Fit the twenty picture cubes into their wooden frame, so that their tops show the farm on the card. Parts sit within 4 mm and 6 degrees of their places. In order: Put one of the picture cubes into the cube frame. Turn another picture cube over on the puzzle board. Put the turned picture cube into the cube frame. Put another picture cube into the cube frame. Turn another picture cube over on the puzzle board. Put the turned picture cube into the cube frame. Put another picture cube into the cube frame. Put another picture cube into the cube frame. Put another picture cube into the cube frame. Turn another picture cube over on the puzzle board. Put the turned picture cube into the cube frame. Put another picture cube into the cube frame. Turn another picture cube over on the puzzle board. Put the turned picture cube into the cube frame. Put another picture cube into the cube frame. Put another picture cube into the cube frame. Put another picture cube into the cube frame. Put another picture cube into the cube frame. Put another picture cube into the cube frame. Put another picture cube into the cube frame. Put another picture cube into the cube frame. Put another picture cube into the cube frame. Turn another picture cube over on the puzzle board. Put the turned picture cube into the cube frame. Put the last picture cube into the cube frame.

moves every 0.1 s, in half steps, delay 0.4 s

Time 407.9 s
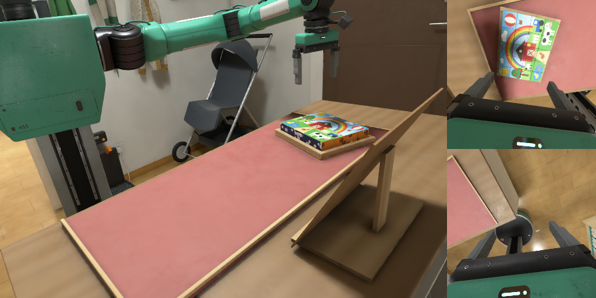C524 R376518345500600500412500453110e285484347 L563552473500600500408500460110e509512547

hold
hold
hold
hold
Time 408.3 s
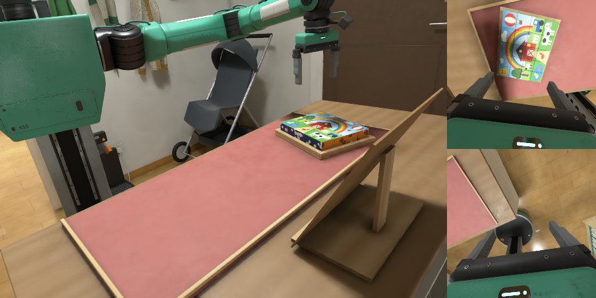C524 R376518345500600500412500453110e285484347 L563552473500600500408500460110e509512547

done
